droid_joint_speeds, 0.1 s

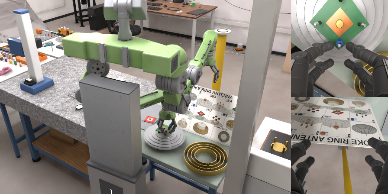R joints 2 24 83 10 110 160 18, 590 -214 344, 0 0 -100, 0 100 0, 100, tips 18 -58 146, 18 58 147, -18 58 147, -18 -58 147. L joints -56 -28 66 71 54 -140 -121, 280 -95 117, 0 0 -100, 62 -78 0, 20, tips 18 18 147, 18 -18 146, -18 -18 146, -18 17 146. Torso joints 834. Base. Camera -971 -641 1139, 76 41 -50, 47 -88 -2

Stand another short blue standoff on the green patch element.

[0.00, 0.00, 0.00, 0.00, 0.00, 0.00, 0.00, 0.20, 0.000, 0.000, 0.000, 0.000, 0.000, 0.000, 0.000, 0.000, 0.000, 0.000, 0.000, 0.000, 0.15, -0.38, 0.86, -0.23, 0.43, -0.54, 0.78, 0.84, 0.000, 0.000, 0.000, 0.000, 0.000, 0.000, 0.000, 0.000, 0.000, 0.000, 0.000, 0.000, -0.001, 0.000, 0.000, 0.00]
